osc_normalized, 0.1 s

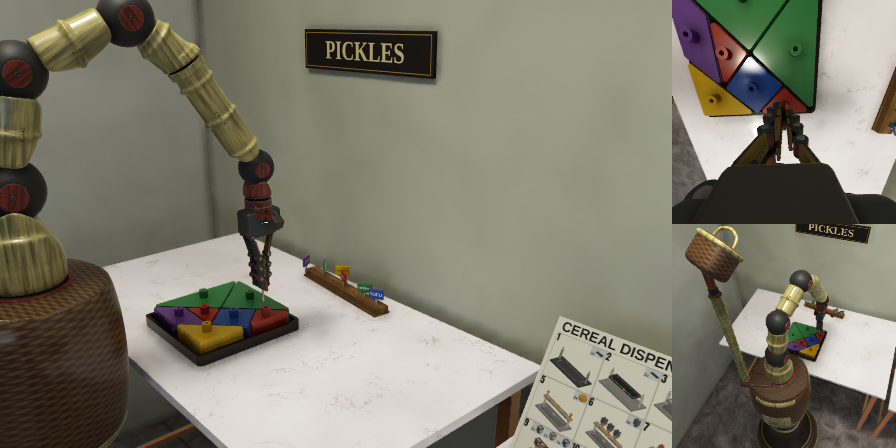R 488 -226 146, 1 0 -100, 96 -28 1, 5. Base. Camera -617 -1189 757, 79 53 -31, 56 -83 -1

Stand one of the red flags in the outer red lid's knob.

[-0.004, -0.008, -0.008, 0.000, 0.000, 0.000, 1.00, 0.000, 0.000, 0.000]
